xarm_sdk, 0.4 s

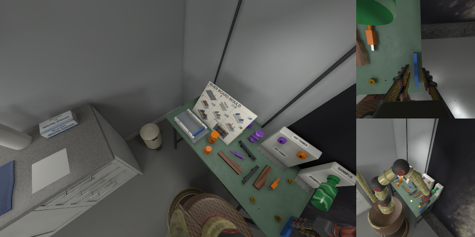R 342 -298 82, -1 1 -100, -20 -98 -1, 32. Base. Camera 27 236 879, 41 37 -83, 67 -74 0
arm.set_servo_cartesian([341.9, -297.6, 82.2, -179.6, 0.4, -11.3])
arm.set_gripper_position(206)
base.move(0.0, 0.0, 0.0)

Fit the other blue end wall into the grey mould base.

arm.set_servo_cartesian([342.2, -298.9, 49.6, -179.6, 0.5, -10.8])
base.move(-0.1, 0.0, 0.0)
